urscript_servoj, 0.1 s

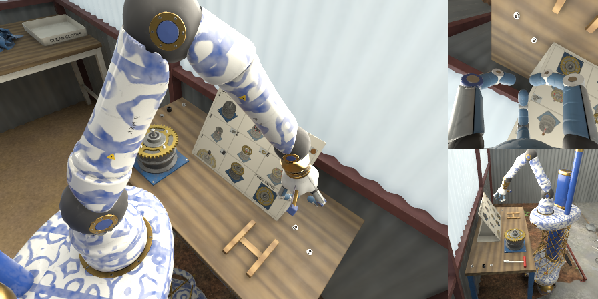R joints 48 23 -20 120 32 15 -142, 274 -444 177, 19 -38 -91, 68 72 -16, 26, tips 0 -23 133, 18 10 133, -17 10 133. Torso joints 576. Base. Camera -161 -244 756, 69 5 -72, 15 -99 7
servoj([0.8315, 0.3958, -0.3432, 2.0970, 0.5559, 0.2650, -2.4750])
rq_move(208)
set_thumb([0.000, -0.023, 0.133])
set_index([0.018, 0.010, 0.133])
set_middle([-0.017, 0.010, 0.133])
set_torso([0.576])
set_base([0.000, 0.000, 0.0000])

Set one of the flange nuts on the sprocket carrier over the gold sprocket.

servoj([0.8584, 0.5822, -0.4063, 1.8660, 0.4686, 0.5050, -2.4471])
rq_move(215)
set_thumb([0.000, -0.021, 0.133])
set_index([0.017, 0.010, 0.133])
set_middle([-0.016, 0.010, 0.133])
set_base([0.000, 0.000, 0.0001])
